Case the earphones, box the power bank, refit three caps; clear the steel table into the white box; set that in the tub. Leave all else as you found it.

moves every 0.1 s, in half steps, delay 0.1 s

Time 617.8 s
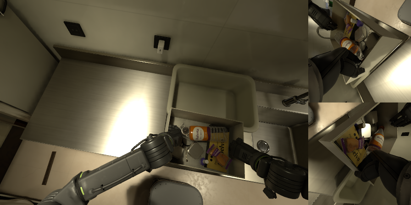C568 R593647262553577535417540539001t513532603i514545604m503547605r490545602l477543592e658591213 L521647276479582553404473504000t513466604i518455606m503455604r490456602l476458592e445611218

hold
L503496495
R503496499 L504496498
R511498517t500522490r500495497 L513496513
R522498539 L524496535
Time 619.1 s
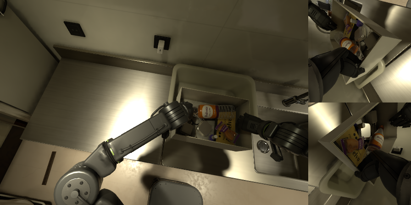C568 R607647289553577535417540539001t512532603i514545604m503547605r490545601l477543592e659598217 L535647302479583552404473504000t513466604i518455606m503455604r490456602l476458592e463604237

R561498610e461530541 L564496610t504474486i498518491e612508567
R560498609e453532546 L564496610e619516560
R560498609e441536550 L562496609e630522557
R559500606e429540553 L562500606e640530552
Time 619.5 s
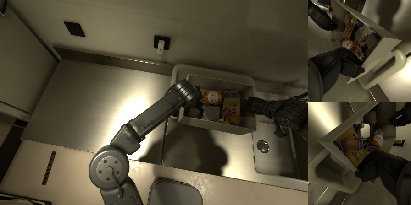C568 R618648309553577534417540539001t512532603i514544604m503546604r490544601l477543592e652604225 L546648323479583552404473504000t514466604i518455606m503455604r490456602l476458592e485606250

R552516592t500522490r500498499e427546552 L553518593e635540542
R541538573e431550546 L543538572e618546532
R525560545e452550533 L528560545
R512574522e472550524 L514574522
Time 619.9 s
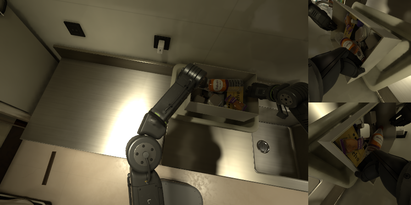C568 R625651323553577535417540539001t511532603i514544604m503546604r490544601l477543592e644609230 L553650337479583552404473504000t514466604i518455606m503455604r490456602l476458592e500610255

R501582506e487544513 L504584505
R498588496 L499588497
R497590493 L499590494
R498590496 L499590494
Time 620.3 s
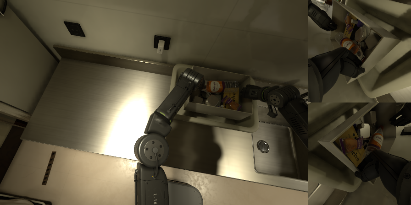C568 R627666327554577535417540539001t511532603i514544604m503546604r489544601l477543592e643618233 L555665340479582553404473504000t514466604i518455606m503455604r490456602l476458592e503619257

R498590496 L501590496
R496588495 L499588494
R497576493 L499578494
R497564493 L500564493
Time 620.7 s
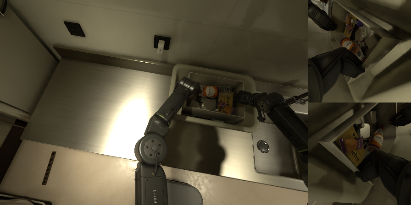C568 R627681327554577535417540539001t511532603i514544604m503546604r489544601l477543592e643626233 L555681340479583552404473504000t514466604i518455606m503455604r490456602l476458592e503627257

R499548494 L500548493
R499536494 L500536493e519518501
R499528494 L499528494
R499524494 L499524494
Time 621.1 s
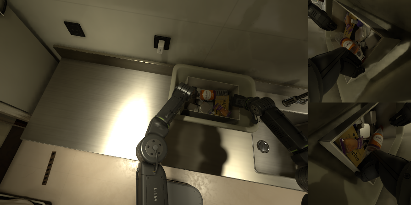C568 R627689327554577535417540539001t511532603i514544604m503546604r489544601l477543592e642630234 L555689340479582553404473504000t514466604i518455606m503455604r490456602l476458592e505631257

R499516494 L499516494t502474486m501506497r500502499
L499508494
hold
hold
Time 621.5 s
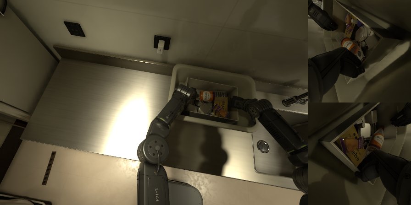C568 R627692326553577535417540539001t511532603i514544604m503546604r489544601l477543592e641632234 L555691340479582553404473504000t512467604i518456605m503455604r490456602l476458592e505632257

hold
hold
Rt502522490i502486493r500499500
hold
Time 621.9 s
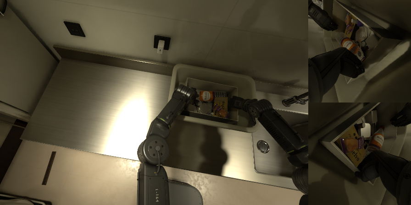C568 R627692326553577535417540539001t511532603i514544604m503546604r489544601l477543592e641632234 L555691340479582553404473504000t512467604i518456605m503455604r490456601l476458592e506632257

Ri501488495
Rt502523490i497495499
Ri496496499
Ri498493497r500499499
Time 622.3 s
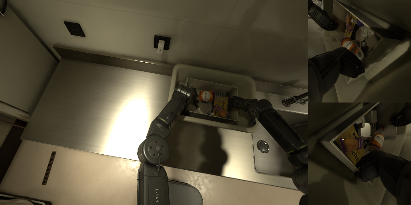C568 R627692326553577535417539539001t512531603i520545605m503546604r489544601l477543592e641632234 L555691340479582553404473504000t512467604i518456605m503455604r490456601l476458592e506632257

Ri498490495 Lt505473486m501504498
R499498497500500500500 L499498497500500500500
hold
L499498497
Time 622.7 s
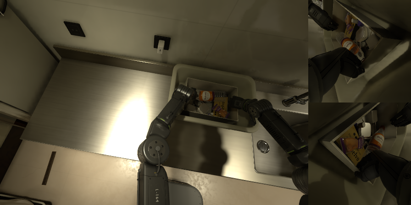C568 R627692326553577536417539539001t512532603i517545604m503546604r489544601l477543592e642632234 L555691340479582553404474504000t513467604i518456605m504455604r490456601l476458592e505632257

Ri500489495r500499500
hold
R498496496500500500500 L499496494500500500500
Ri498492497
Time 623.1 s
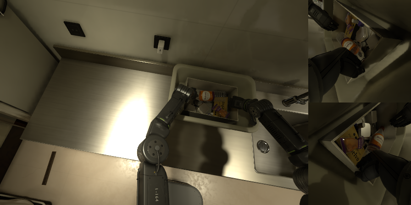C568 R627692326552577536416539539001t512532603i520545604m503546604r489544601l477543592e642632233 L555691340480582553404474504000t513467604i518456605m504455604r490456601l476458592e505632257

hold
L501496496
R499496494500500500500i498490496 L499496494
hold
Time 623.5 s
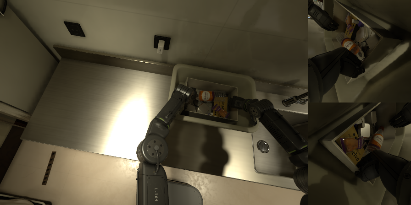C568 R627692326551578536415538538001t512533603i519545605m503546604r489544601l477543592e642632233 L555691340480583553404474504000t513467604i518456605m504455604r490456601l476458592e505632257

hold
L501496496
R499498497t502515494i499492497m501494498 L499500497t503480491i499512495m500502499r500501500
R498500499499504494500t500505498i500498499m500498499r500499500 L499504497t501494498i500504499m500501500
R498502499498506492500t500499500i500501500m500501500r500501500l500501500 L499510497501498503500t500501500i500499500m500499500r500499500l500499500
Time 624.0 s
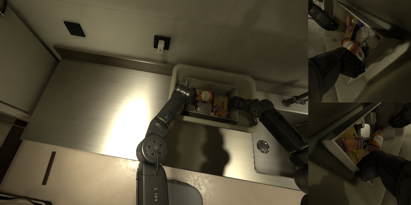C568 R627692326550578537415537537001t512533603i519545605m503546604r489545601l477543592e643632233 L555691340480582553404474504000t513467604i518456605m504455604r489456602l476458592e505632257

Rt500499500m500502500r500502500l500502500 Lt500501500i500499500m500499500r500499500l500498500
Rt500499500i500502500m500503500r500503500l500503500 Lt500501500i500498500m500498500r500497500l500497500
Rt500499500i500503500m500503500r500503500l500503500 Lt500502500i500497500m500497500r500497500l500497500
R499500497501502498500t500494500i500509500m500507500r500509500l500507500 Lt500506499i500491499m500493500r500492500l500494500
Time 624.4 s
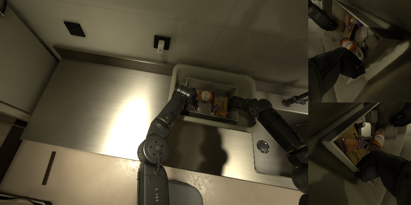C568 R627692327554577535417540539006t512529603i519548605m503548604r489547601l477546592e641632234 L555692340479582553404473503003t513470604i518454606m504453604r489454602l476456592e506632257

R499498497t501489501i499513500m500509501r500511501l500514500 Lt500511500i500487499m500488501r500489500l500487500
Ri499509500m500508501r500510501l500512500 Li500489500m499490501r500489500l500488500
Rt500495501l500509500 Lt500506501
R501498496t500499500r501503500 Ll501494500
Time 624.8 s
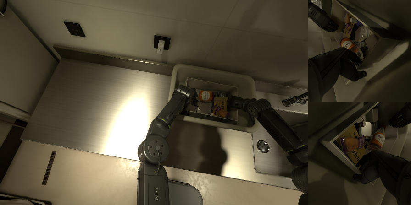C568 R627692327554576535418541540026t513520604i518559605m503557605r489558602l477558592e640632234 L555692340479582553404473503025t513479604i518442605m504442605r489442602l476444592e506632257

Rm500501500
hold
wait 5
R499492497 L501492496
R499478497 L501478496
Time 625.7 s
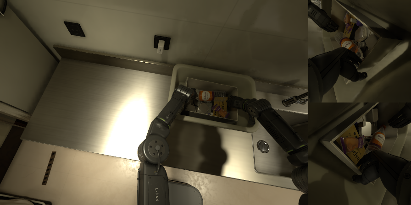C568 R627692327554576535418541540026t513520604i518559605m503559605r490560602l476561592e641632234 L555692340479582553404473503027t513480605i518441605m503441605r489441602l477439592e506632257

R501458496 L499458494
R499442494 L498440496
R499426494 L499424494
R499404494 L501404496
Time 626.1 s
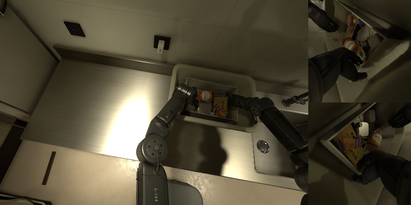C568 R627686327554576535418541540026t513520604i518559605m503559605r490560602l476561592e642628233 L555686340479582553404473503027t513480605i518441605m503441605r489441602l477439592e504628257

R499384494 L502384494e503442502
R499372490 L499372490e498434496
R497370479 L497370479e488430492
R492378454e530430477 L492378454
